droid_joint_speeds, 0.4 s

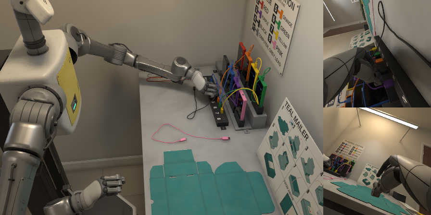R joints -15 69 -69 120 -111 -75 145, 275 -237 100, 84 31 -44, 47 -2 88, 9, tips 17 33 122, 18 68 124, 7 47 81, -11 44 71. L joints 24 47 -37 73 -44 22 20, 740 301 61, 90 -1 -43, -1 100 -4, 0, tips 18 -42 122, 19 -59 123, 7 -49 68, -11 -47 60. Torso joints 802. Base. Camera 399 -912 1025, 3 76 -65, 100 -8 -4

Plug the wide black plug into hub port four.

[0.00, 0.00, 0.00, 0.00, 0.00, 0.00, 0.00, 0.91, 0.000, 0.000, 0.000, 0.000, 0.000, 0.000, 0.000, 0.000, 0.000, 0.000, 0.000, 0.000, 0.00, 0.00, 0.00, 0.00, 0.00, 0.00, 0.00, 0.95, -0.003, 0.029, 0.004, -0.003, -0.028, 0.005, 0.000, 0.003, 0.022, 0.000, 0.006, 0.020, 0.000, 0.000, 0.000, 0.000]
